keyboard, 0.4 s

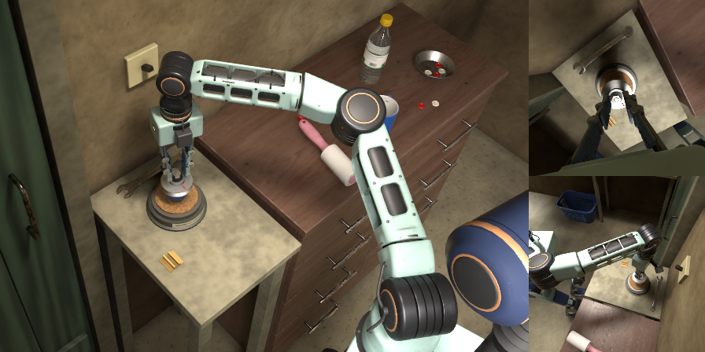R -79 1120 896, 1 100 -1, 90 0 43, 28. Camera 2141, 8 78 62, 99 -10 0

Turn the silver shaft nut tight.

> q12 x20
